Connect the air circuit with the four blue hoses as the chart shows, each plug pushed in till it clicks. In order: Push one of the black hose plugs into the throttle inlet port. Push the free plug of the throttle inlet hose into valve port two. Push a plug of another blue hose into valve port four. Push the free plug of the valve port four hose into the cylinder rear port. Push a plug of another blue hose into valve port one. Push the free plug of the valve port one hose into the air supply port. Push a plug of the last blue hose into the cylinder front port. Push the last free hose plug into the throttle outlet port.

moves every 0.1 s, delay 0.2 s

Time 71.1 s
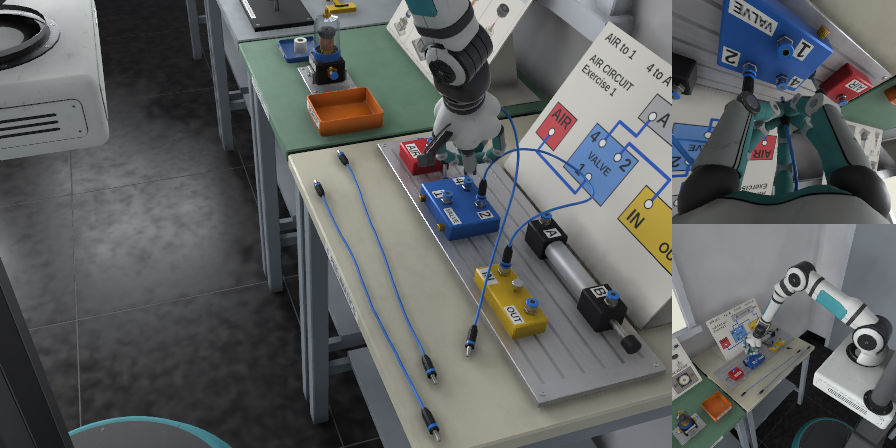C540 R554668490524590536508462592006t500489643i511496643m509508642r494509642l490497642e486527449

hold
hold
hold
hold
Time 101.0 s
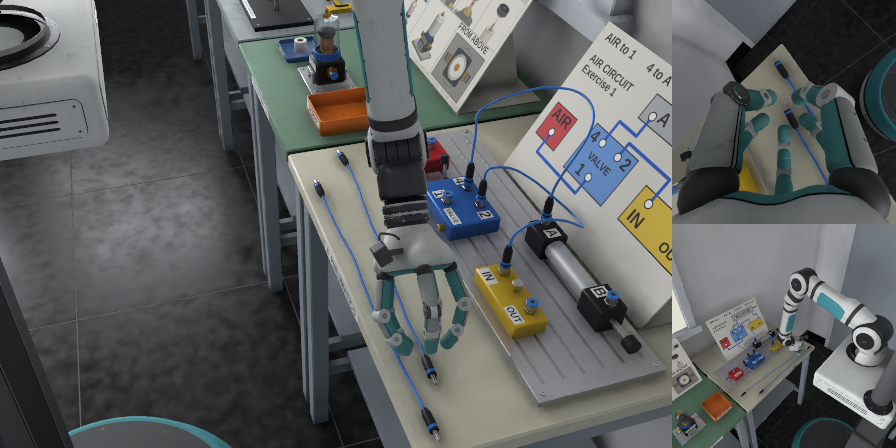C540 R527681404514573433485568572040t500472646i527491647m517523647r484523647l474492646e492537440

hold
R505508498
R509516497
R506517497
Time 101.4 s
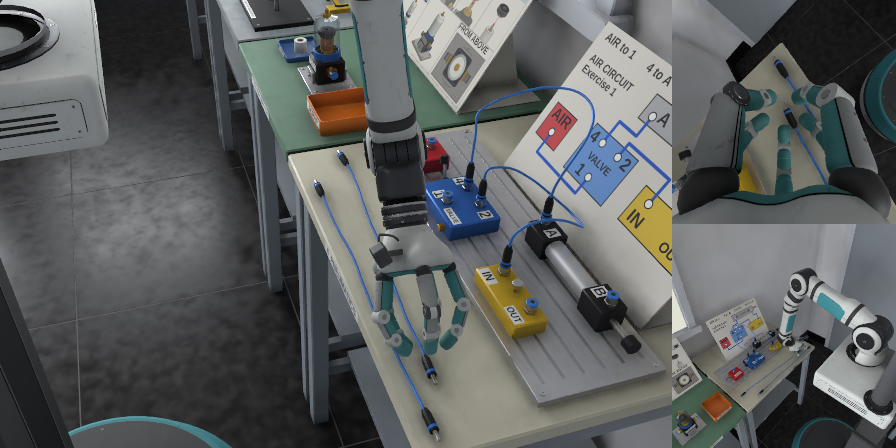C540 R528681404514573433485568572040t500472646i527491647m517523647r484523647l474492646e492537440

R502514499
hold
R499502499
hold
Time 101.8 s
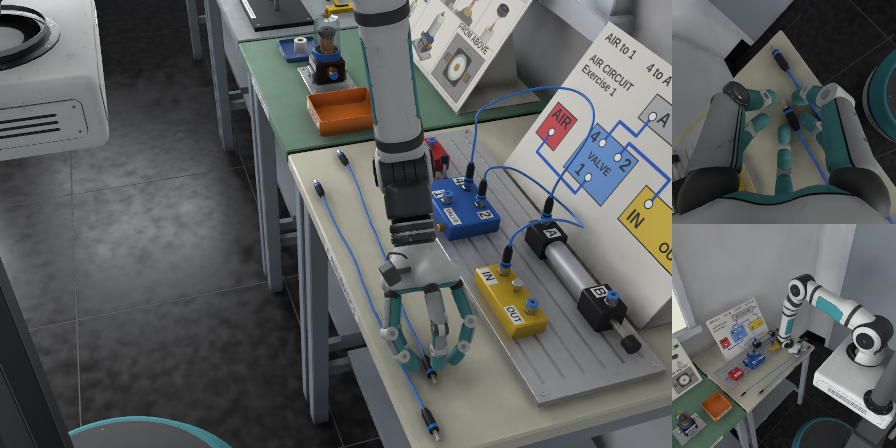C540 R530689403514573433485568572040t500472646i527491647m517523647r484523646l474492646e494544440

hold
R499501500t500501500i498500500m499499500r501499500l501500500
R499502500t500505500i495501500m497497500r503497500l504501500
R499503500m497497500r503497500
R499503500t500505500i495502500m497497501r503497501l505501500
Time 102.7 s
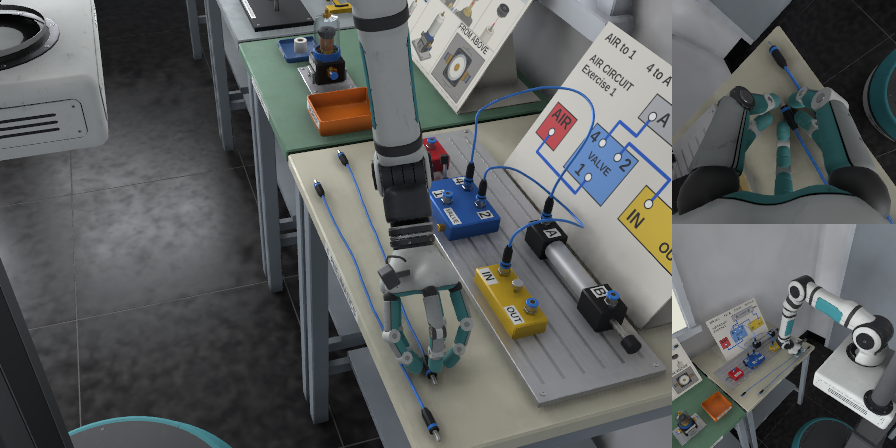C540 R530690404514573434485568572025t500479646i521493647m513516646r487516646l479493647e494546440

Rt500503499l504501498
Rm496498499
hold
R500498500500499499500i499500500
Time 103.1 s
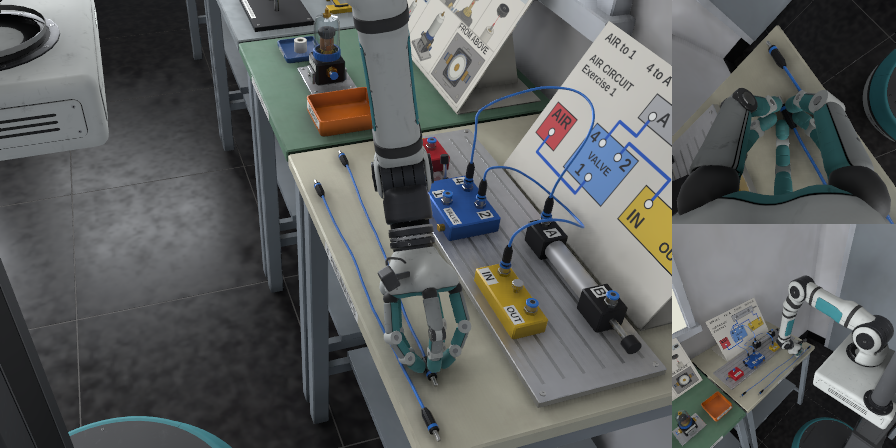C540 R530690404514573434485568572019t500483645i515495644m513513645r488513645l484495644e494546440

R502490501501499497500r504499499
R505482502502498494500
R509479504503497489500t500498501i503499502m498502501r502502501l497499502
R512482506504496485500m498503501r502503501
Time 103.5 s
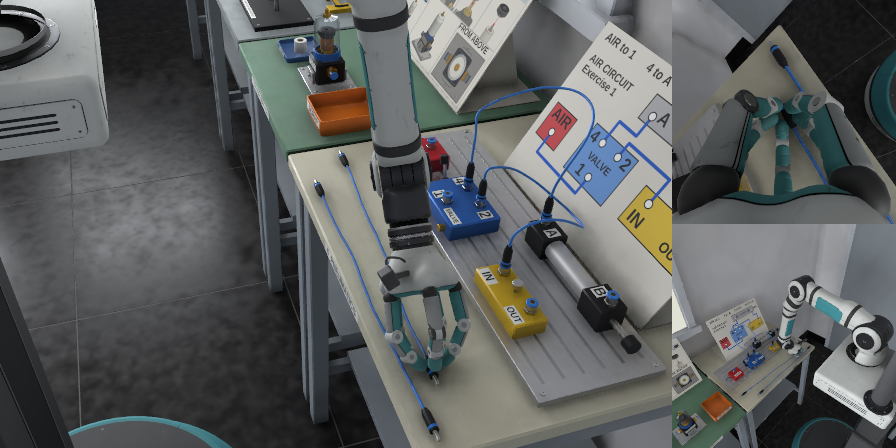C540 R531689404516573434486568572018t500484645i514495644m513513646r488513646l485495644e494545440

R515486508505496483500t500498501i503499502m497503501
R517489510506496482500r503502500l499500501
R518493510506495482500
R519495510505495482500m496500499r504500500
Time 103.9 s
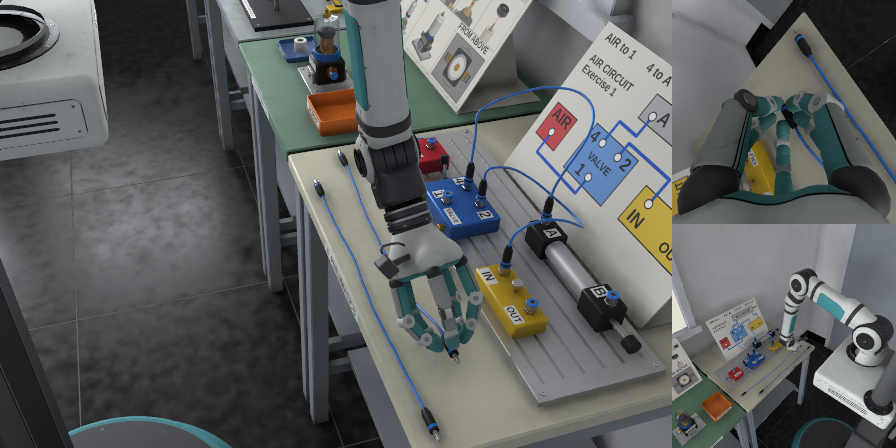C540 R537681407534572439496566575022t500482646i517494646m513516647r487515647l483494646e492537440

R519498510505496482500
R519499510505495483500m495499498
R518500509505495483500r505499498
R518501508505496484500m495498498
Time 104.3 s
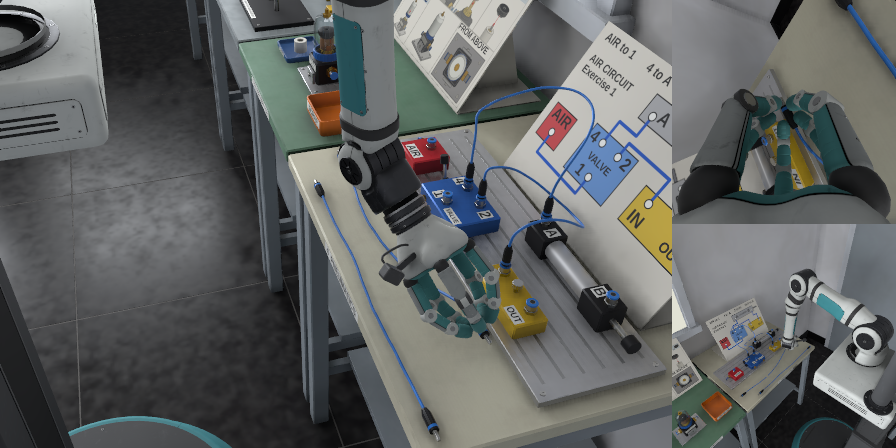C540 R546679412556564448507559580024t500482646i517494646m512517648r487517648l482494647e492539441

R514505507503497490500r505498498
R510508505t500498500i502500500m496500498r505499498l499499500
R506508503t500495500i505499500m498502498r503502498l496499500
R504505501t500496500m498503497r502503497
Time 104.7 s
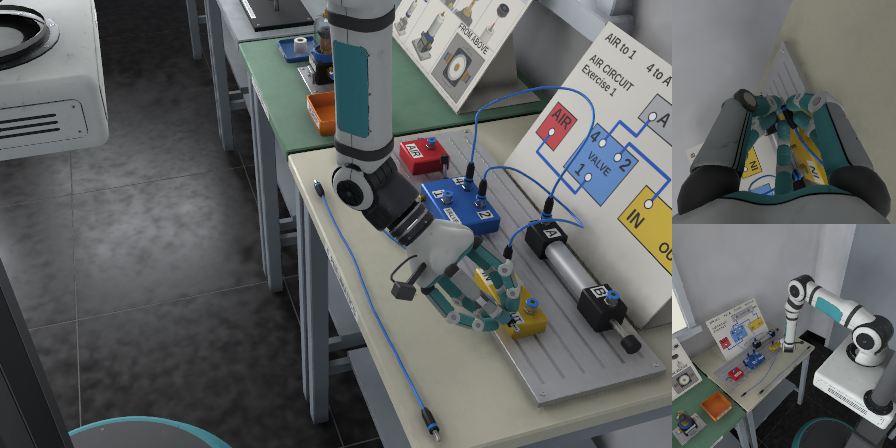C540 R554680416571554455514552584023t500482646i517494646m512516647r488516648l482494647e494546441

R503504500m499505499l497499500
R502504500m499505500r503504499
Rm499505501r504504500
Rm499506502
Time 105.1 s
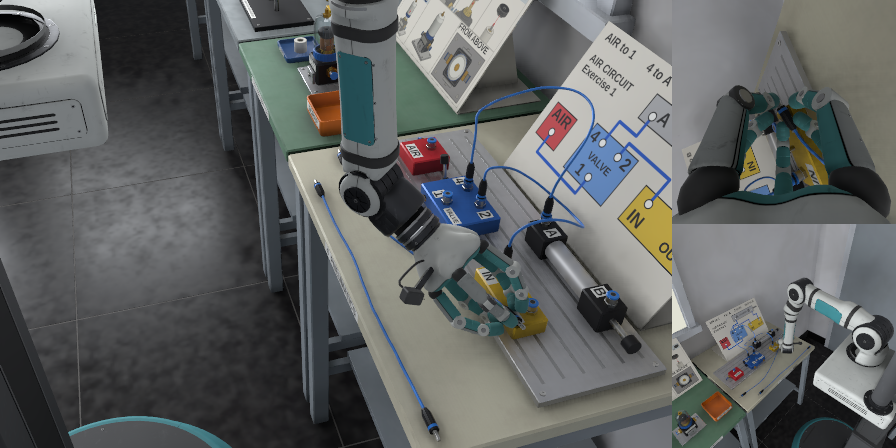C540 R557683417572553455514552585027t500477646i522493646m512516644r486517645l479493646e494549441

R500500500
Rm499506503r502502501
Rm500507503
Rm500507503
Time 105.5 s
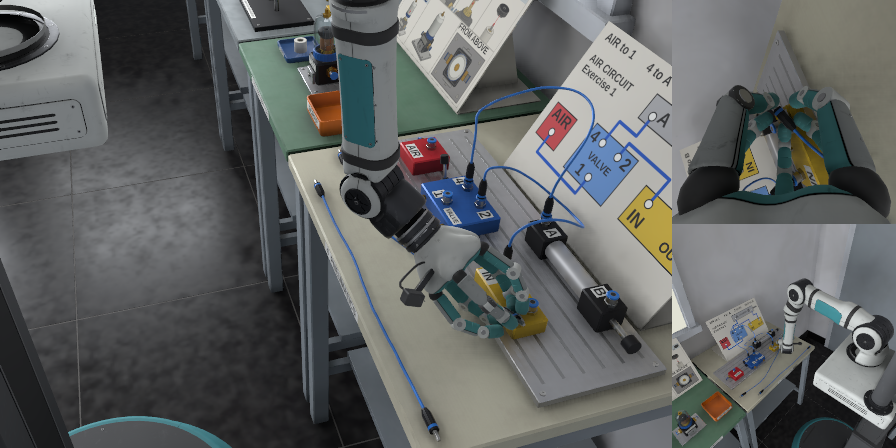C540 R557683417572553455514552584028t500477646i522493646m512516644r488519645l478493646e494550441

Rm499507503
Rt500501500i499500500m500505502r501501501l501500500
Rt500505500i496501500m498500501r502498501l504501500
Ri495501500m497498501r502497501
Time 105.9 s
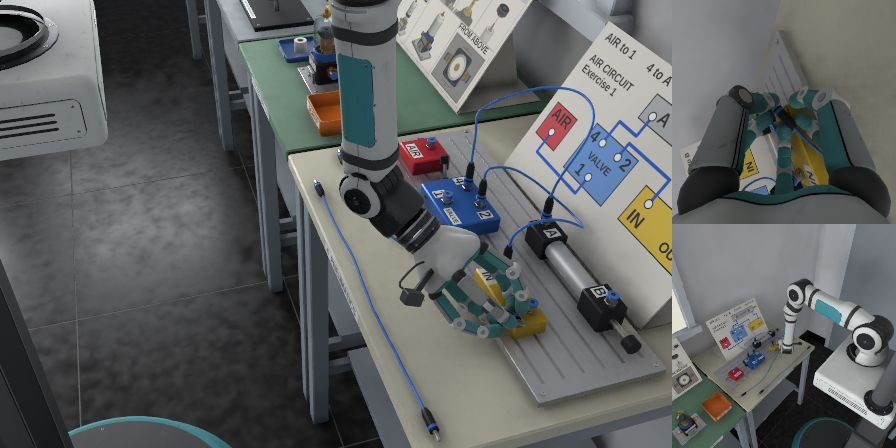C540 R557683417572553456514552584028t500477646i522493646m513517645r487518646l478493646e494550441

Rt500505500i495501500r502497500l505502500
R500499499i496501500m496498500r503497500
Rt500503499i496501498m496498498r504497498l504501498
Rt500510494i485505491m489488491r510488491l515505491
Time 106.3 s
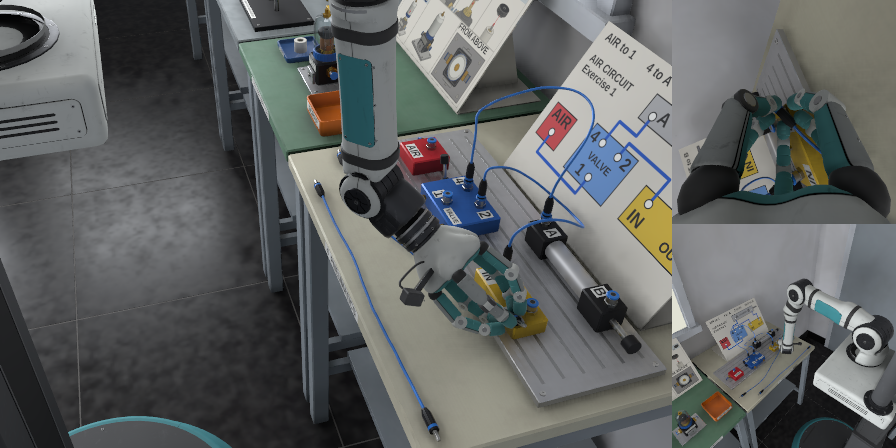C540 R557683418572554456514552585022t500482646i518494647m514515647r488515647l482494647e494550442

Rt500519488i474509481m481478481r517478481l526509481
Rt500522485i471509477m479475476r519475476l529509477
Rt500518488i475509480m482478480r517478479l526508480
Rt500518488m482479480
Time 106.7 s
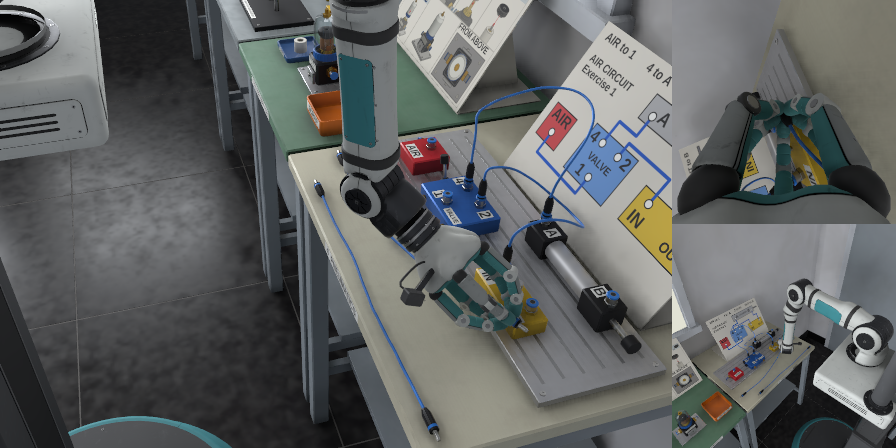C540 R557683417572553456514552585010t500488644i511496643m510510644r492510644l489496643e494550441

hold
hold
R497489499504504499500
R494477499508508499500
R492471500511511499500t500519486i473509478m481478478r519476477l527509477
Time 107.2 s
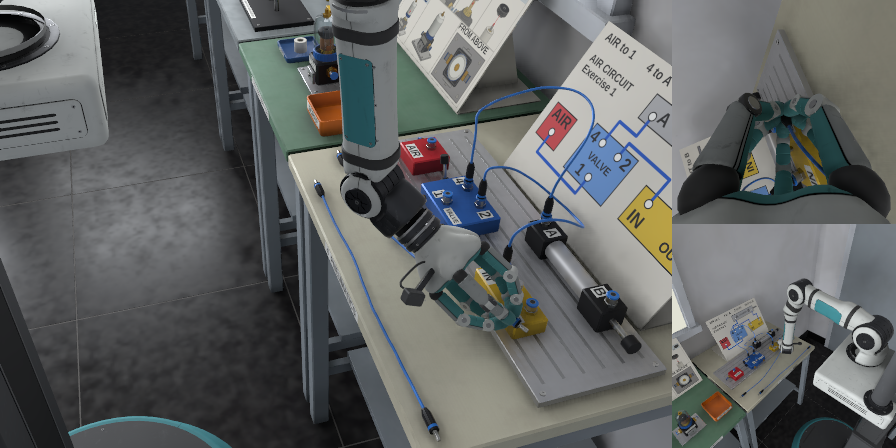C540 R557683417572553455514552584008t500489644i510496643m510509643r492509643l489496643e494550441

R491472502513512499500
R491473506513512498500t500522483i470510473m479475473r521474472l530510473
R489475511513512498500t500525480i467511468m477472468r523471467l533511468
R487479516514512499500t500524481i468511470m477473470r522472469l533511469
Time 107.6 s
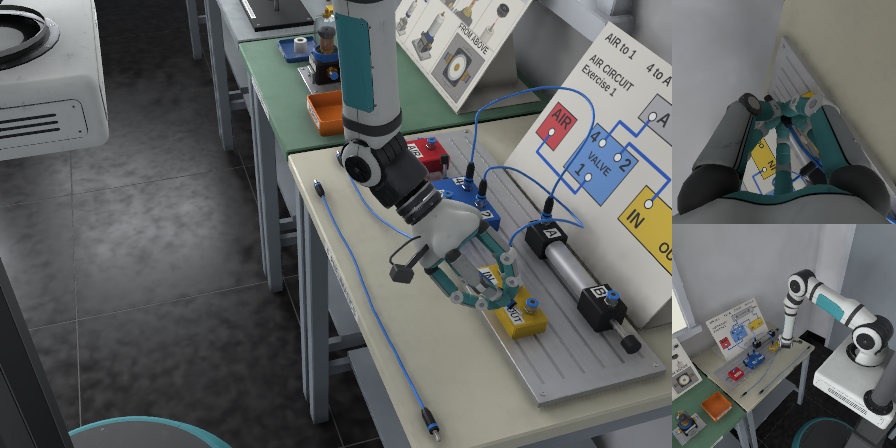C540 R554673418566559454528538588008t500489644i510496643m510509643r492509644l490496643e491536442

R486482520515511499500i467511469m477473469r522471468
R487486523515511499500t500526479i466512467m476472467r523470465l534511466
R487490526514511500500t500524481i468511470m477473470r522472469l533511469
R487494527514511500500i468511469m477473469r523471467l533511468
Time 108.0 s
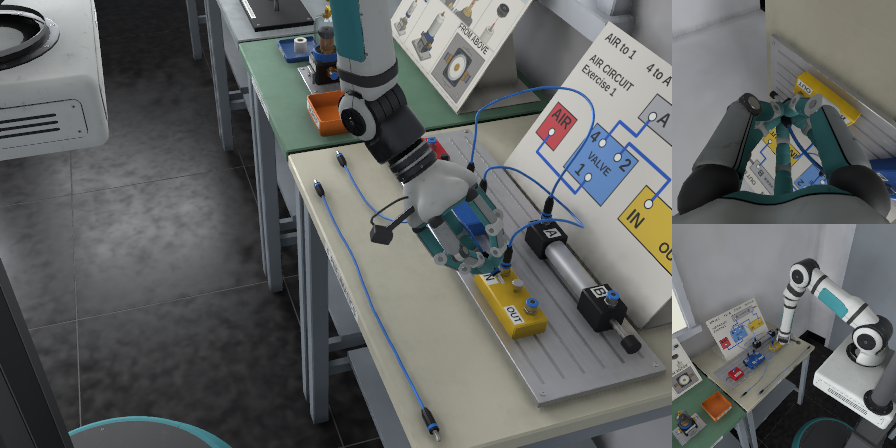C540 R548664425560567456544518588007t500490643i510496643m510509643r492509643l490497643e485523445

R487496527515511500500i468511470m477473470r522472469l533511469
R488497526515511500500i468511469m477473469r522471467l533511468
R489498526514511500500t500525479i466512467m476472467r523470465l535511466
R490498526514511500500
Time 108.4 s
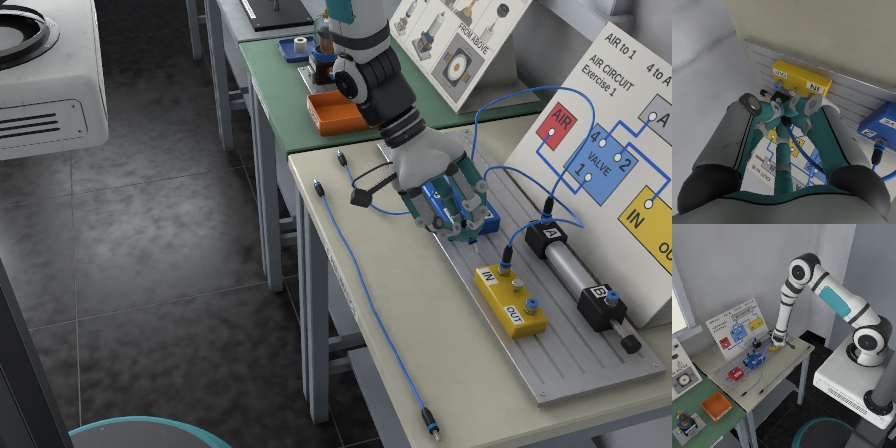C540 R543661438554576462559499581007t500490643i510496643m509509643r492509643l490497643e480516450

R492497526514511500500t500523482i469511471m478474471r522473470l532510471
R493497526514511500500t500525479i466512467m476472467r523470465l534511466
R493497526514511500500t500524481i468511470m477473470r522472468l532511469
R495497525514511500500i468511469m477473469r522471468l533511469
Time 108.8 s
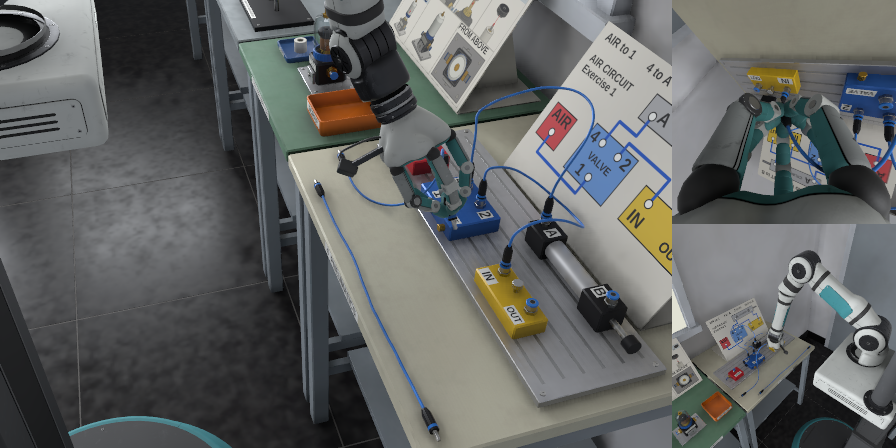C540 R538660450548583470571483568007t500490643i510496643m509509643r492509643l490497643e476513454

R497496525515511500500i468511470m477473470r522472469
R499496525515512500500t500519487i474509478m481478478r519477477l527509478
R501495524514512500500t500521484i471510474m479475474r521474472l530510473
R503496523513511500500t500524481i467511469m477473469r523471468l533511468
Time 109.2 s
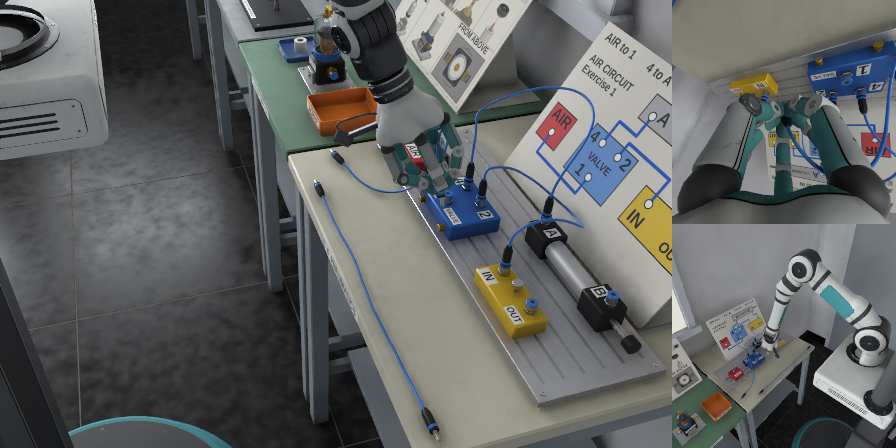C540 R536660462544588481582470549007t500490643i510496643m509509643r492509643l490497643e473511456

R505497522514511500500t500526479i466512467m476472467r523470465l535511466
R506501521514512501500t500523482i469511471m478474471r522472470l532510470
R508505519513513501500t500520485i472510476m480477476r520475475l529509475
R509510515512513502500t500523482i469511471m478474471r522472470l532510470
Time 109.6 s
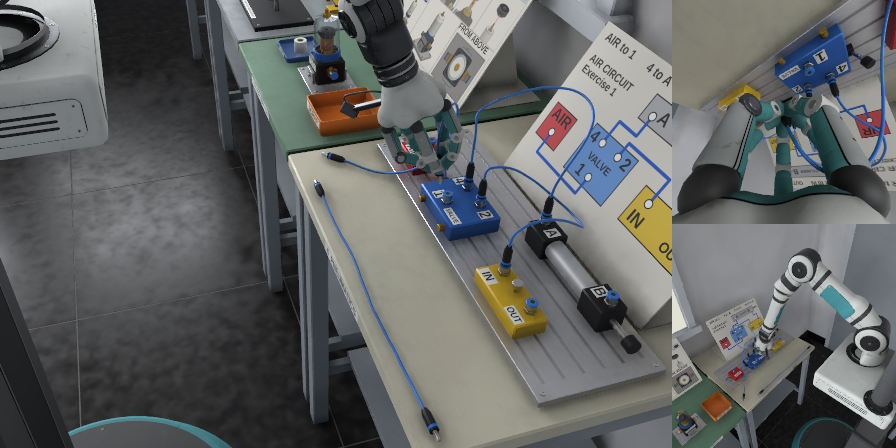C540 R538658473542590491588462527007t500490643i510496643m509509643r492509643l490497643e472510457

R509514511512513502500t500526479i466512467m476472467r523470465l535511466
R509517505511513502500
R507516501510512502500
R504509500506507501500
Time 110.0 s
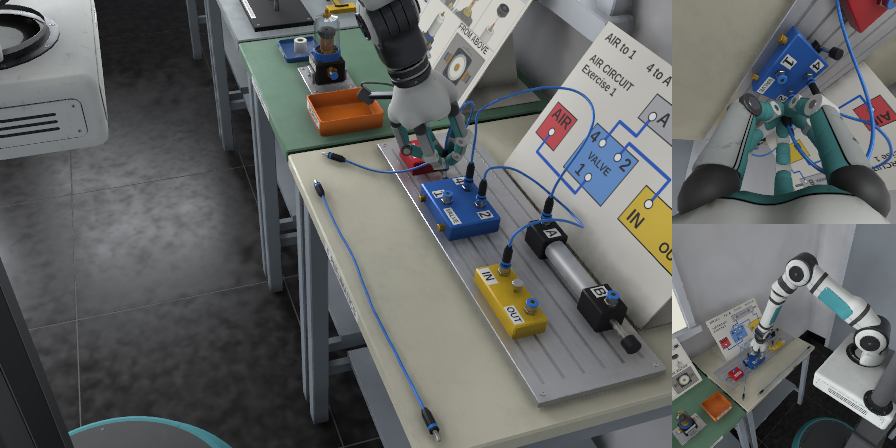C540 R542663481539592500592461501007t500490643i510496643m509509643r492509644l490497643e475515458

Rt500521484i471510474m479476474r521474473l530510473
Rt500517488i476509480m482480480r518478479l525508480
hold
Ri475509480
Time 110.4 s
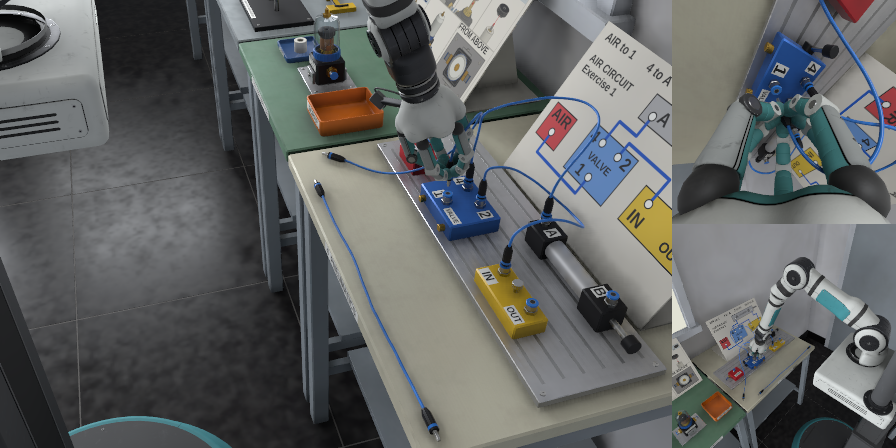C540 R544668482537593504592464487007t500490643i510496643m510509643r492509644l490497643e478519458

R499502499
R499508500
R499511501
R499508500
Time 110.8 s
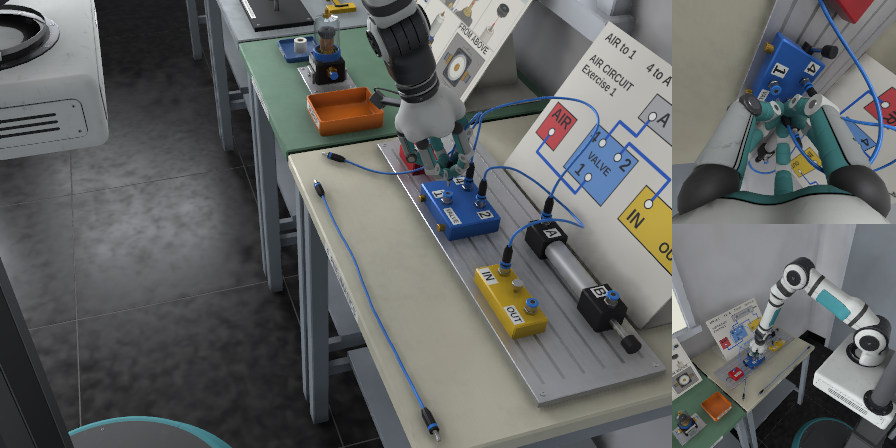C540 R544668482537593504592464487008t500489644i510496643m510509643r492509644l490497643e478519458

R500504498
R501502497
R501501497
R500501498
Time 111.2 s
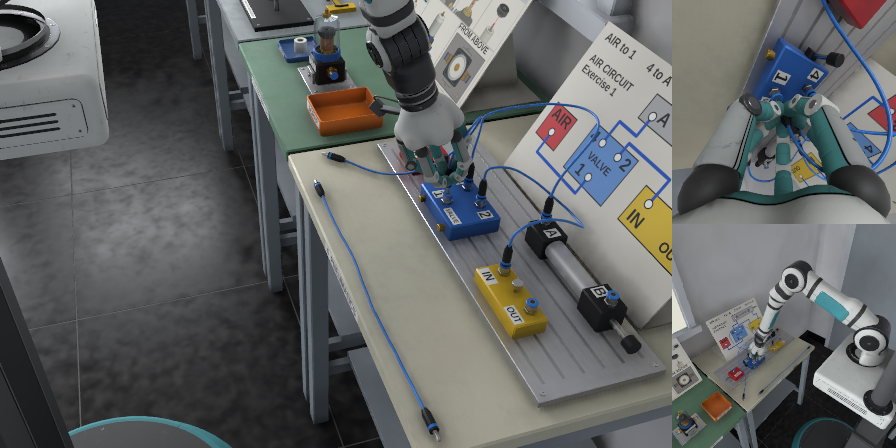C540 R544672482537593504592464487008t500489644i510496643m510509643r492509644l490497643e480523459

R499501499
Rt500519486i473510478m481478478r519476476l527509477
Rt500522483i470511473m479475473r521473471l531510472
Rt500525480i467512469m477472469r523471467l534511468
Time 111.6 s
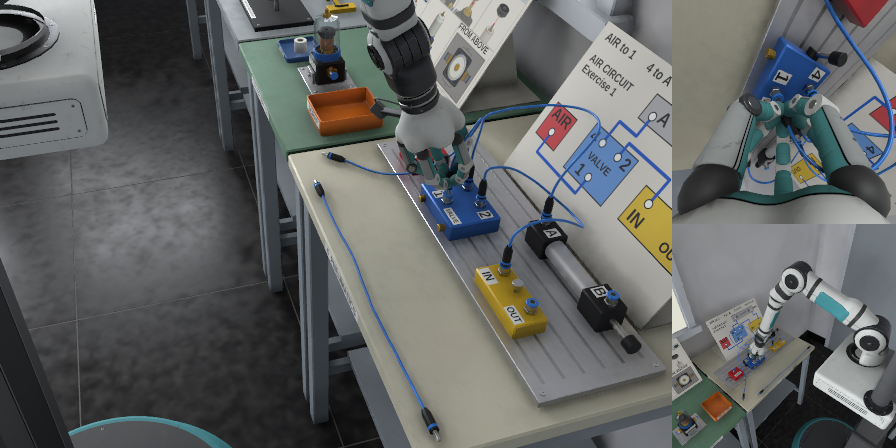C540 R544673482537593504592464487008t500489644i510496643m510509643r492509644l490497643e480523459

Rt500526478i466512466m476471466r524470464l535511465
hold
R500501499t500525479
R500503499
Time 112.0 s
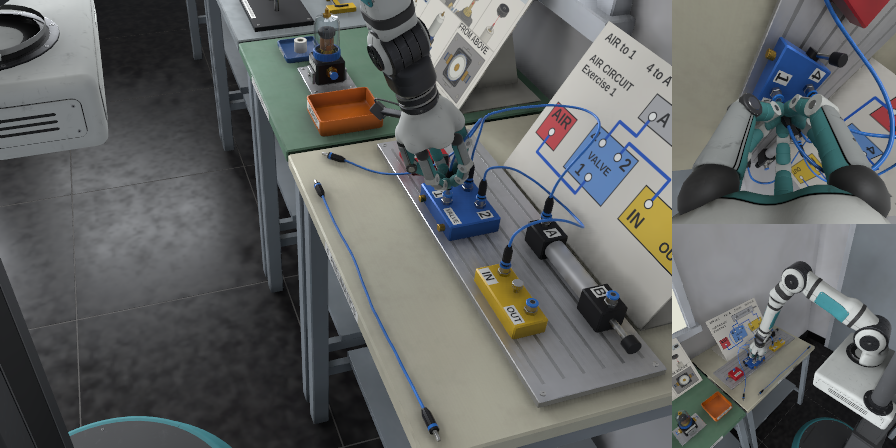C540 R544673482537593504592464487007t500490643i510496643m510509643r492509644l490497643e480523459

R500506499
R500508499500500501500
R500509499
R500510499500500501500
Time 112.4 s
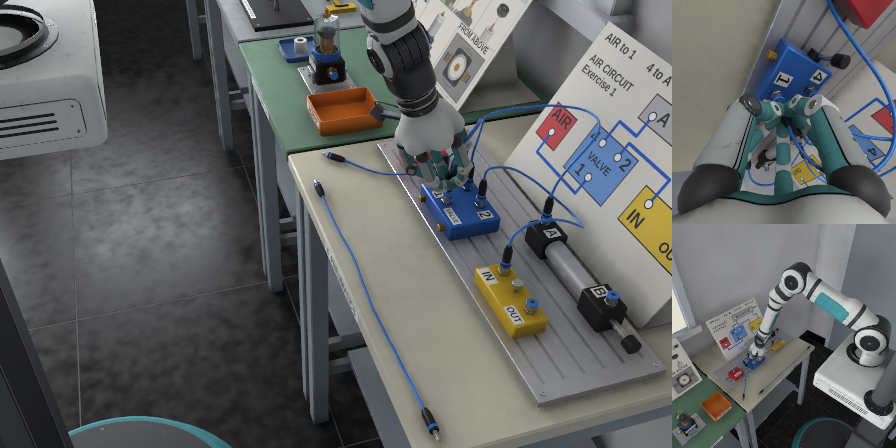C540 R544674482537593504592464487007t500490643i509496642m510509643r492509644l490497643e480524459

R500510499
R500508499500500501500
R500506499
hold
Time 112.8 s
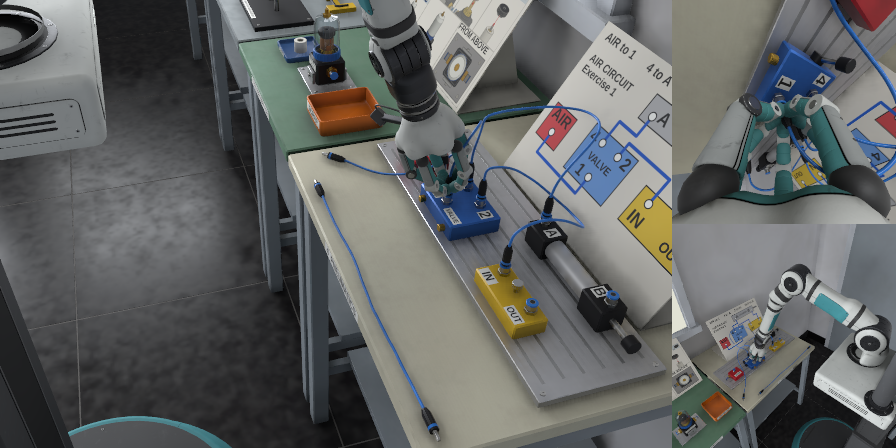C540 R544676482536593504593465487007t500491642i509497642m510509643r492510644l490497643e481526459

hold
R499500499
R499496499
R499495499
Rt500523482i468511471m477473470r522471468l532510470
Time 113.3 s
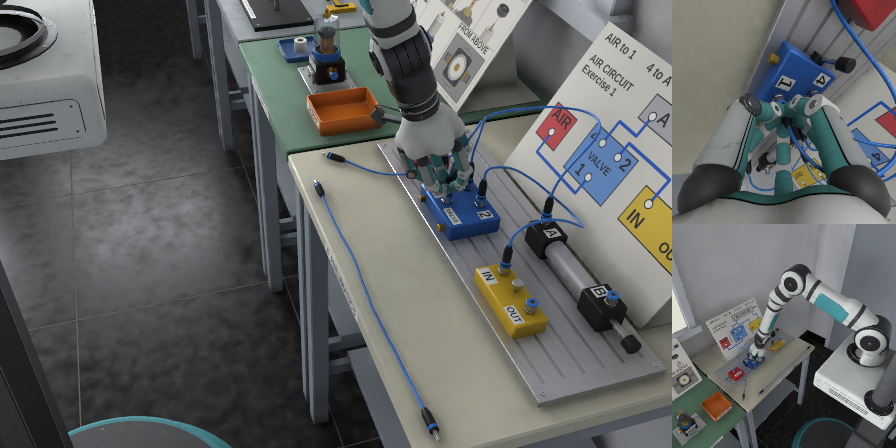C540 R544676482536593504593465487007t500491643i509496642m510508643r492510644l490497643e481526459

Ri468511469m477473468r523471467l533510468
Rt500525480i466512467m476472466r523470465l534511466
Rt500525480m476472467l534511467
Rt500517487i475509479m481479478r518477477l525508478
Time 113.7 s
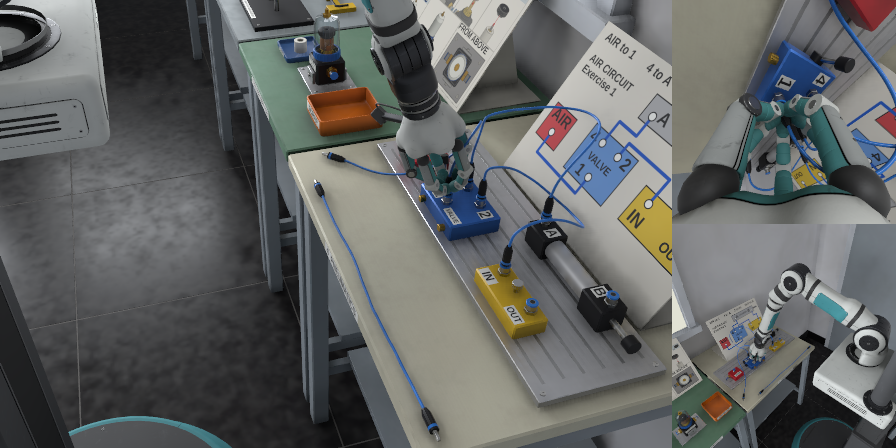C540 R544675482535594504593466487007t500490643i509496643m510508643r492509644l490497643e481525459

Rt500499498i496502496m494496495r505495494l505501495
Rt500487503i512497503m504510503r495509502l488496503
Rt500485504i515497504m505513504r494512503l486496504
R498498498t500489503i516497504m505514503r493513503l485496504
Ri507498502m503506502r496506502l493498502
Rm501501500l499500500
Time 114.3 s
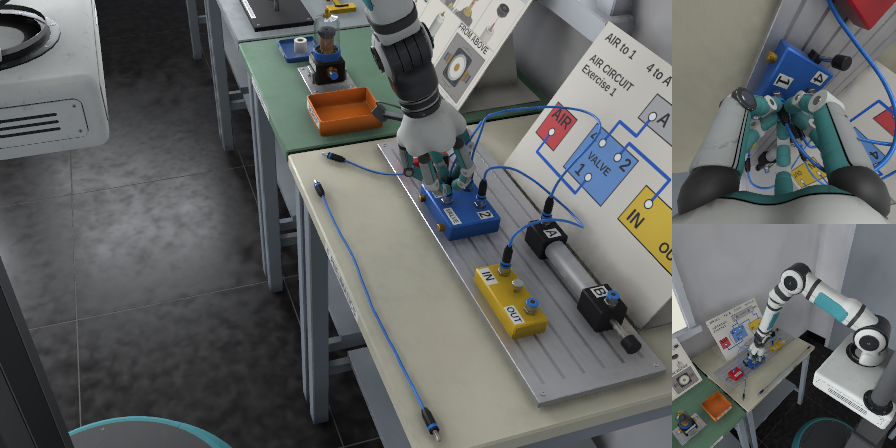C540 R544674482536593504593465487023t500479645i518494645m512515645r488515645l482494645e481525459

Ri499500500r501499500
hold
Ri499500500
hold
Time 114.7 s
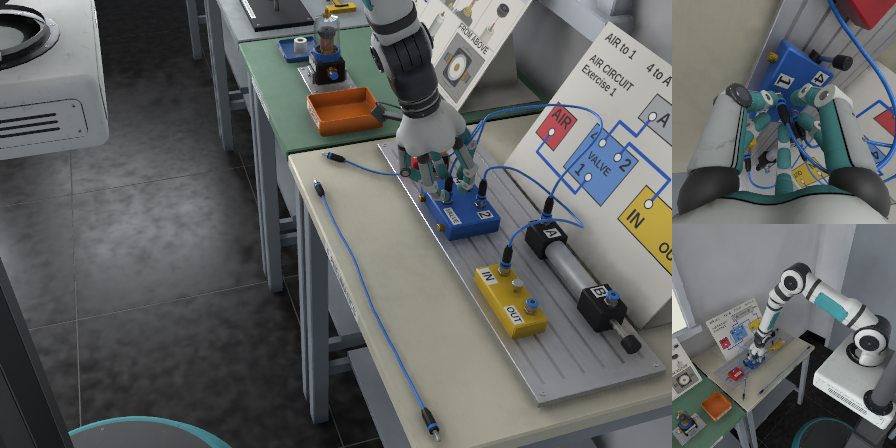C540 R544675482535593504593465487035t500475646i525492647m515521647r485521647l475492647e481525459

hold
R490485498t500497500i502499500m502502500r498502500l497499500
R480470497500501500500
R474461496497504500500l498499500
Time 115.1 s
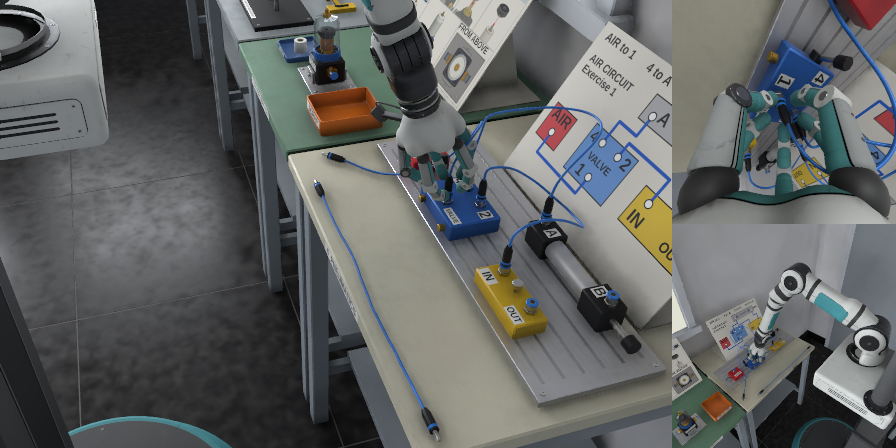C540 R544675482535593504593465487034t500475646i524492647m515521647r485520646l476492647e481525459

R471460497493507501500
R468464506492507503500i501500500
R466470517493507505500
R467479528494506507500
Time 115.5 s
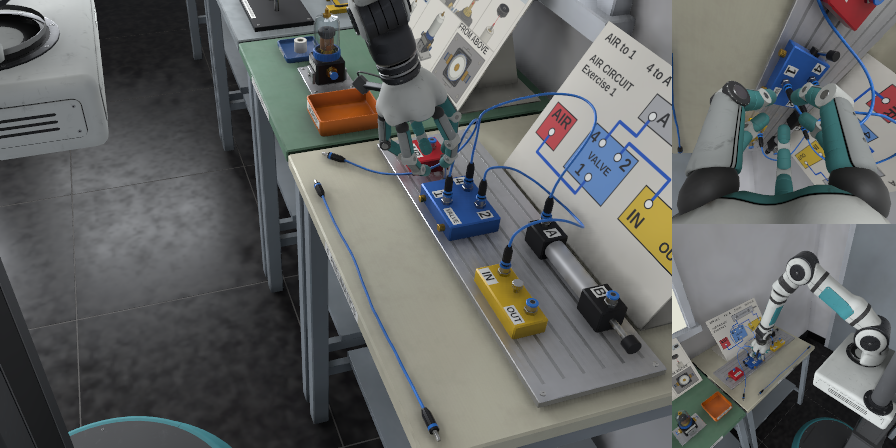C540 R534659481535594498592465484040t500472646i526491647m517522647r484522647l474491647e471510459

R469487538496505509500
R471493543499505512500
R473496545501506515500
R476499544504506517500
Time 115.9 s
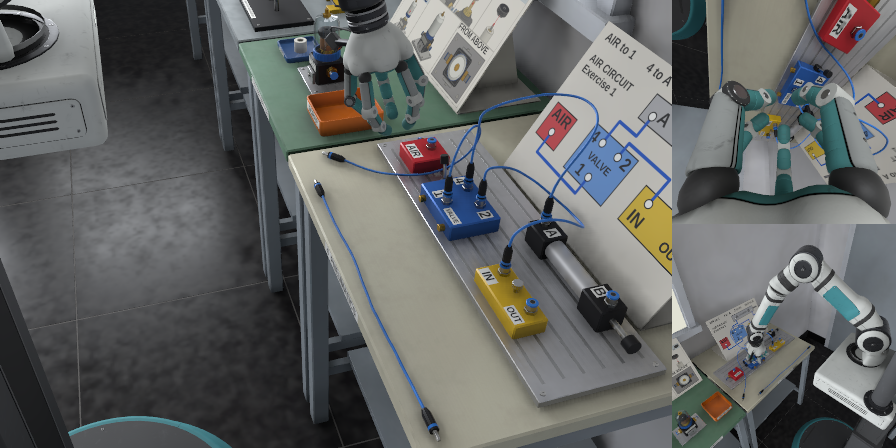C540 R520650493526596487593472478040t500472646i527491647m517523647r484522647l474491647e461504466

R478502541506506517500
R480507536507505517500
R483512531508505518500
R487517526508506518500
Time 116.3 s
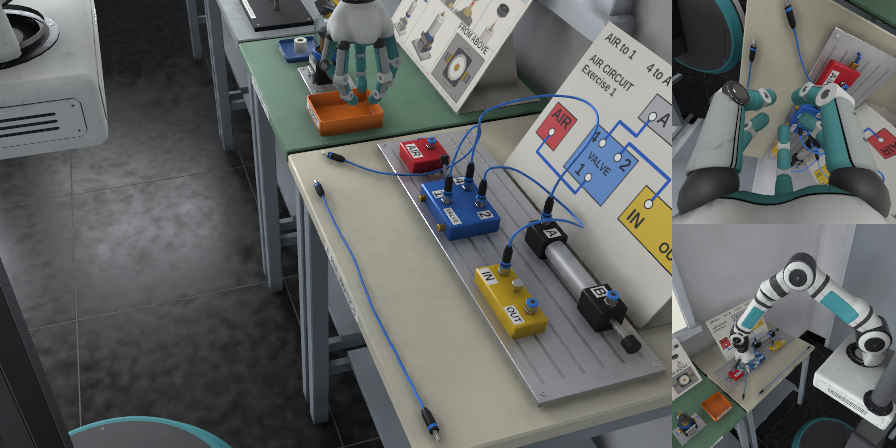C540 R509650512503599490595494469040t500472646i527491647m517523647r484522647l474491647e460509473

R490521521508506517500
R493524515509506517500
R495526510510507516500
R498527505510508515500
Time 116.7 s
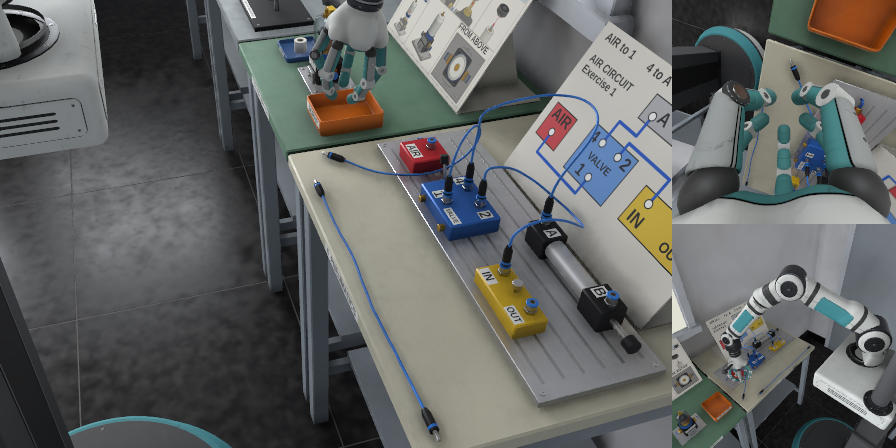C540 R502657525477597501590521462040t500472646i527491647m517523647r484522647l474491647e466521476

R499527503510509515500
R500527500511509514500
R501527498511509513500
R502525497512510512500
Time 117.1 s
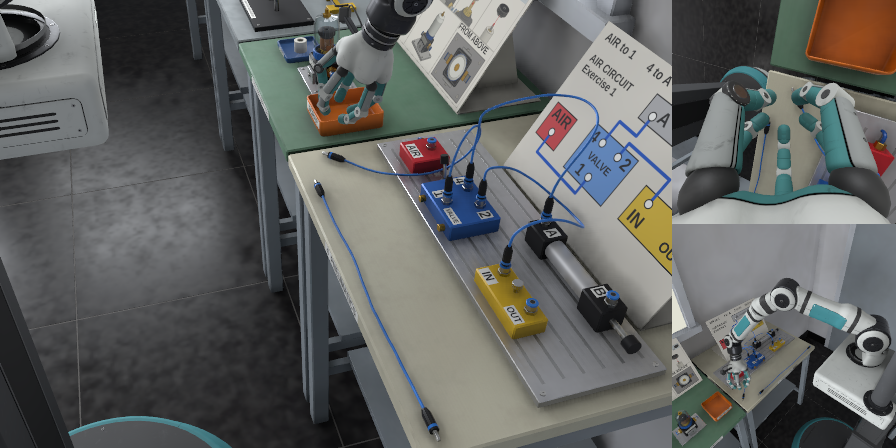C540 R501668529456588517577547457040t500472646i527491647m517523647r484522647l474491647e475536475

R501523497511510510500
R501514497507506506500
R500505498503502502500
hold
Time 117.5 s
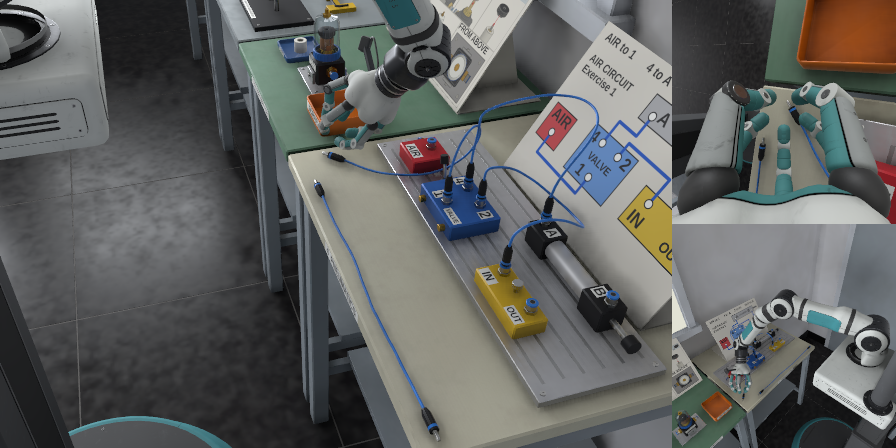C540 R501679529445575537561566457040t500472646i527491647m517523647r484522647l474491647e482552470

hold
R496509498500496500500
R494518497500493500500
R495519497500494500500
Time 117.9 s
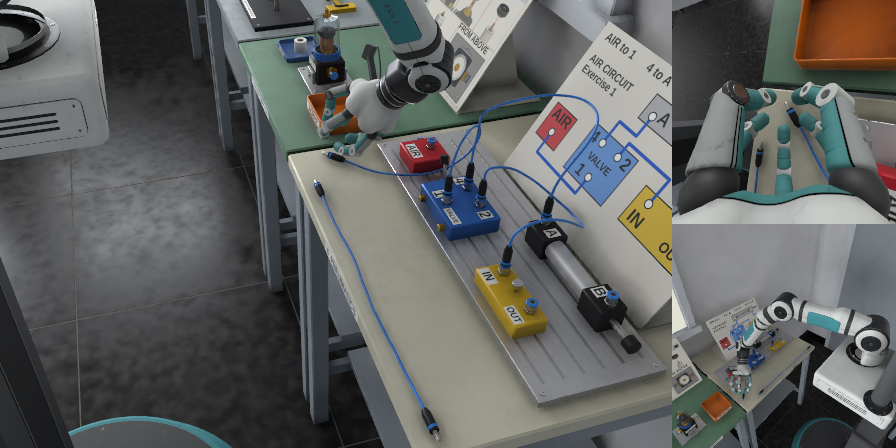C540 R501680529445573540559568457040t500472646i527491647m517523647r484522647l474491647e483554470

R498514498500497500500
R499508498
hold
hold
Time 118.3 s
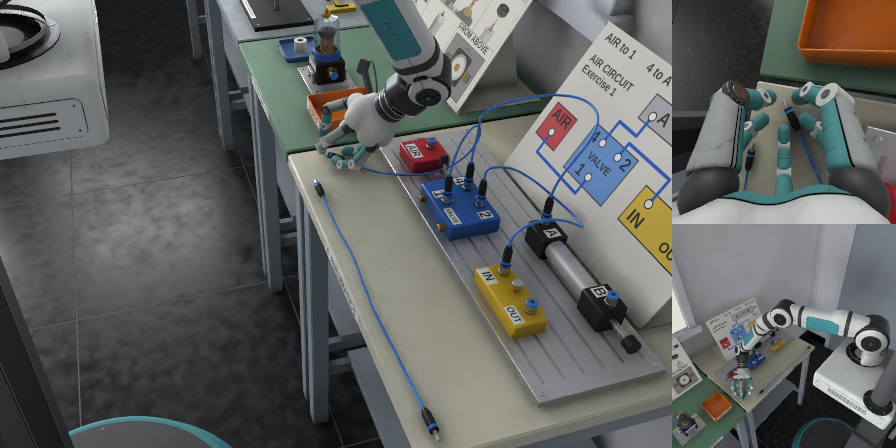C540 R499688528441573535562569462040t500472646i527491647m517523647r484522647l474491647e482563471

R500500499t500501500i498501500m499500500r501499500l502501500
R500502499t500505500i495502500m497497500r503497500l505502500
R501503498t500508500r503497500
R500503498t500504500i495502500m497498501r503497501l505502500
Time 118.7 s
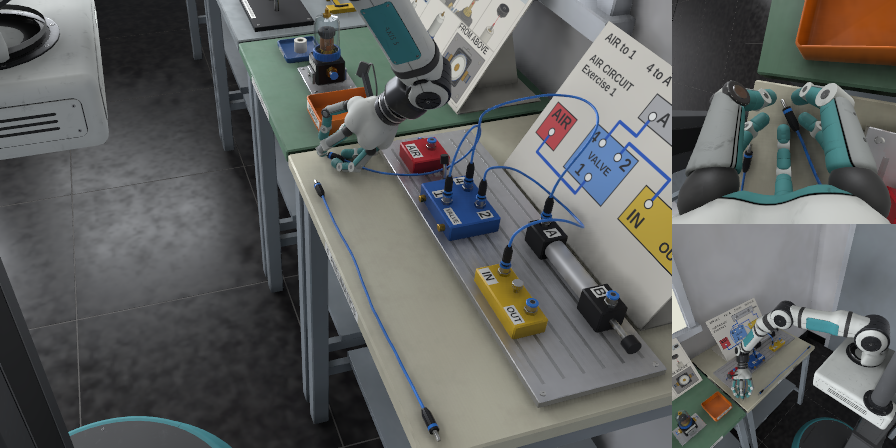C540 R500689528441573535562568462037t500472646i526492647m516521646r484521646l474492647e482564471

Rt500505500i495501500m497498501r503498501l505502500
R499501499i496501500m497499501r503498501
Rt500502499i496501498m498500499r502499499l504501498
Rt500503498i494502497m496498498r504497498l505501497
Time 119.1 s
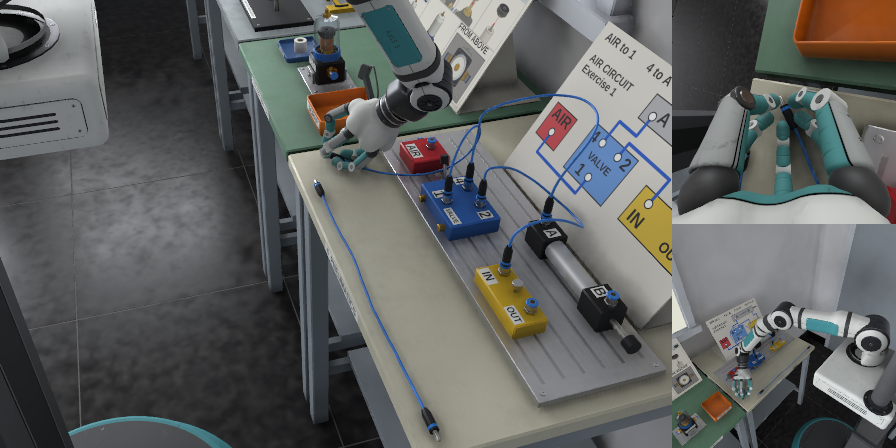C540 R500690528442573535562568462024t500480646i520494647m513516646r487515646l480494647e483565470

Rt500503499l505501498
Ri497501499l503501499
Rm497499499
R499498499501500500500
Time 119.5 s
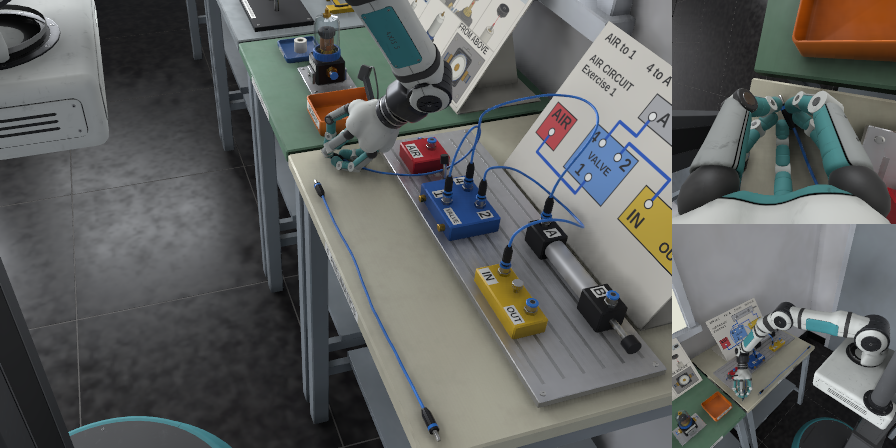C540 R500690528441573535562568462019t500483645i514495644m512514645r487513646l486495644e483565470

R502491498502502498500
R505483496503505496500t500498501i504499502m498502501r502502501l496499502
R506480495505509493500m498502502r502503501
R507482495507512491500t500498501m497502502
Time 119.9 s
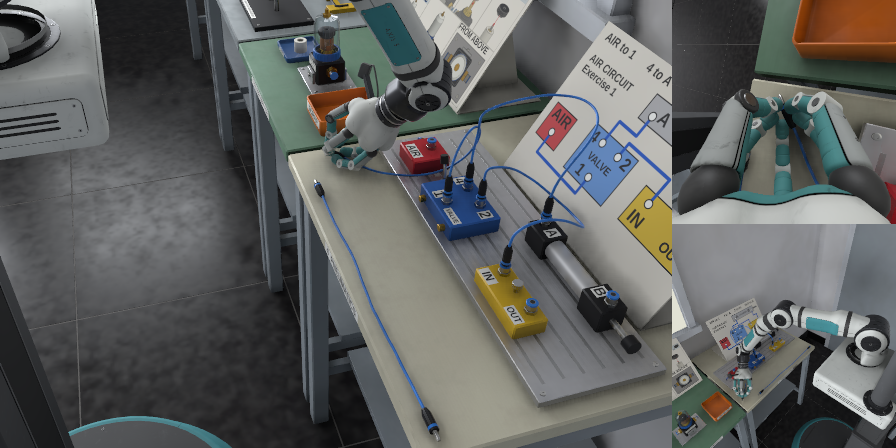C540 R501688528444573538563568462019t500484645i514496644m513514645r488513646l486495644e483563470

R509485494508513489500
R511488493508514489500r503501500
R512490493508514490500m496499499
R513492493508514490500r504500499
